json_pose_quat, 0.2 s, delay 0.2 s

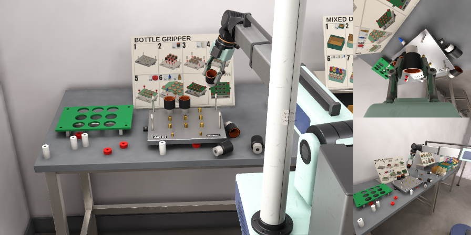R 827 212 190, 10 32 -94, -65 -69 -31, 42. Camera -847 385 923, 88 -2 -48, -4 -100 -3
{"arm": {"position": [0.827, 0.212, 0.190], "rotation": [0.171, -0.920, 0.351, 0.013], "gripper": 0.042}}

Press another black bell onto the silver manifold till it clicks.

{"arm": {"position": [0.823, 0.255, 0.171], "rotation": [0.151, -0.853, 0.462, 0.189], "gripper": 0.032}}
